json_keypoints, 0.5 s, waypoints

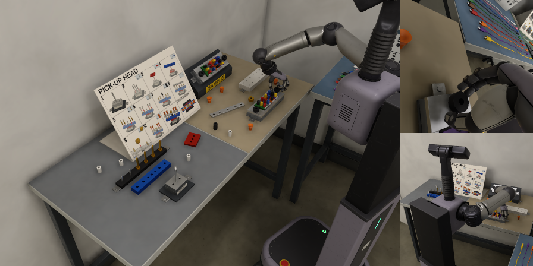R 492 -121 898, 0 0 -100, -56 -83 0, 33, tips 13 17 104, 20 62 106, 5 63 105, -8 34 55. Base. Camera -399 1012 1833, 60 -46 -65, -61 -79 0
{"arm": {"points": [491.4, -121.3, 1018.1, 506.8, -99.0, 898.2, 476.8, -143.1, 898.0], "thumb": [12.6, 16.6, 104.3], "index": [19.9, 62.2, 105.6], "middle": [5.4, 62.6, 105.0], "ring": [-8.4, 33.7, 55.2]}, "base": [0.0, 0.0, 0.000]}

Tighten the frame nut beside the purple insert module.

{"arm": {"points": [493.4, -121.3, 1018.0, 476.2, -100.3, 898.1, 510.1, -141.8, 897.9], "thumb": [12.5, 16.0, 104.0], "index": [19.9, 62.4, 105.5], "middle": [5.4, 63.1, 105.0], "ring": [-8.4, 33.7, 55.1]}, "base": [-0.1, -0.1, 0.000]}
